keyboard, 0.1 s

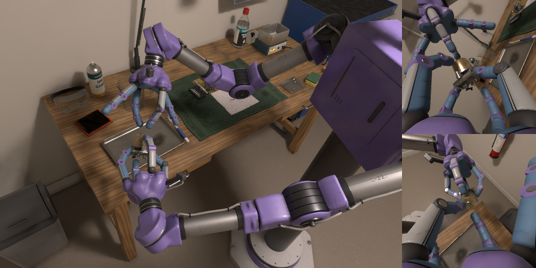R -113 677 631, -9 68 -73, -74 44 51, 21, tips 0 -22 179, 146 0 158, 0 19 179, -146 0 158. L -118 738 557, -26 0 96, 91 32 25, 38, tips 0 26 175, 60 0 179, 0 -32 179, -59 0 178. Camera 993, 8 75 66, 99 -10 0

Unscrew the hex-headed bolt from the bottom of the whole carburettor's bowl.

R> x21 thumb 0 14 -6 index -3 0 3 middle 0 -16 -10 ring 2 0 3 L> x15
